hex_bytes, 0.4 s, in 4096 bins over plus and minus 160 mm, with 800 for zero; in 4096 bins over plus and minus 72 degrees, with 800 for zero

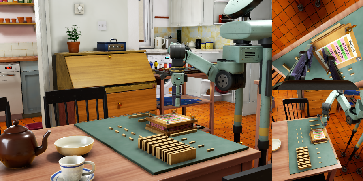R 194 324 1573, 0 100 0, -1 0 -100, 30. Base. Camera 1199, 0 16 99, 100 2 0

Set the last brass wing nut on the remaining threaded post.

B37BEA7EB7D881376AB8E800800800
